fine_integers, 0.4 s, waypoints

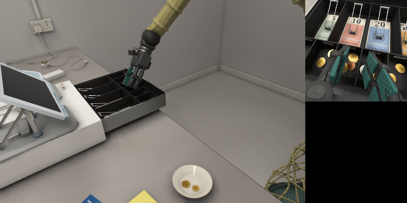R 900 -153 88, 36 57 -74, 69 -69 -20, 40. Camera 598 673 527, 21 -82 -53, -98 -20 -8
90040,-15255,8836,-24126,-8959,-7909,4019

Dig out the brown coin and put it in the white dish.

91871,-17020,11603,-24192,-8981,-7821,4017
